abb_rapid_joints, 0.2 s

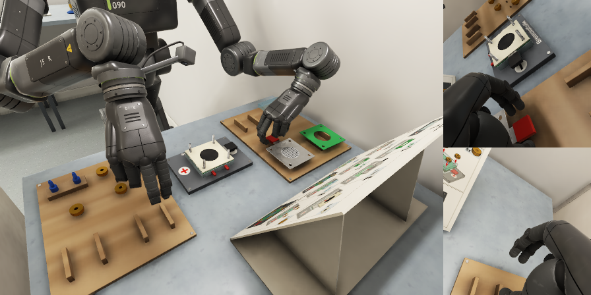R joints 56 23 -43 87 24 -90 48, 601 -174 137, 0 0 -100, 98 -22 0, 41, tips 16 19 124, 24 75 126, 6 75 125, -10 41 66, -21 39 60. L joints 41 8 1 69 45 -108 -81, 515 189 32, -1 0 -100, 0 100 0, 41, tips 15 -19 124, 23 -75 125, 6 -75 125, -10 -41 66, -22 -39 60. Torso joints 356. Base. Camera 889 -249 446, -63 45 -64, 56 83 3
T_ROB_R: MoveAbsJ [55.8,23.4,-43.1,86.7,23.9,-90.3,47.5], vmax, fine, tool0;
T_ROB_R: g_MoveTo 41.2;
T_ROB_R: Set_thumb [15.5,19.0,124.4];
T_ROB_R: Set_index [23.7,75.2,125.5];
T_ROB_R: Set_middle [6.3,75.1,125.5];
T_ROB_R: Set_ring [-10.0,40.7,65.7];
T_ROB_R: Set_little [-21.0,38.8,59.7];
T_ROB_L: MoveAbsJ [41.0,8.0,1.2,68.6,44.6,-108.2,-81.2], vmax, fine, tool0;
T_ROB_L: g_MoveTo 41.1;
T_ROB_L: Set_thumb [15.3,-18.8,124.3];
T_ROB_L: Set_index [23.4,-74.9,125.3];
T_ROB_L: Set_middle [6.4,-75.0,124.9];
T_ROB_L: Set_ring [-9.9,-40.6,65.8];
T_ROB_L: Set_little [-21.6,-39.1,60.1];
Set_torso [356.4];
Set_base [0.0,0.0,0.0];

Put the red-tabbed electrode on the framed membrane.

T_ROB_R: MoveAbsJ [55.9,23.4,-43.1,86.6,24.0,-90.4,47.5], vmax, fine, tool0;
T_ROB_R: g_MoveTo 41.4;
T_ROB_R: Set_thumb [15.4,19.2,124.4];
T_ROB_R: Set_index [23.7,75.5,125.5];
T_ROB_R: Set_middle [6.3,75.2,125.5];
T_ROB_R: Set_little [-21.4,38.9,59.0];
T_ROB_L: MoveAbsJ [40.5,9.2,-0.6,68.1,46.5,-106.6,-80.9], vmax, fine, tool0;
T_ROB_L: g_MoveTo 40.9;
T_ROB_L: Set_thumb [15.4,-18.7,124.3];
T_ROB_L: Set_index [23.4,-75.0,125.3];
T_ROB_L: Set_middle [6.5,-75.0,124.8];
T_ROB_L: Set_little [-21.2,-39.8,59.7];
Set_torso [355.0];
Set_base [0.0,-0.2,0.0];
